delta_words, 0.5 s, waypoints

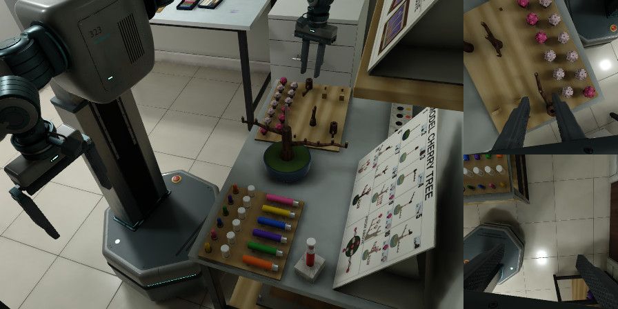R -372 580 465, 0 100 0, -56 0 -83, 128. L 188 760 1132, -10 99 -10, -81 -2 59, 39. Camera 868, -8 71 70, 99 11 0

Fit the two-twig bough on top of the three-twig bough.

R right 0 L right 10 down 21 away 49 tipaway 1 ccw 3
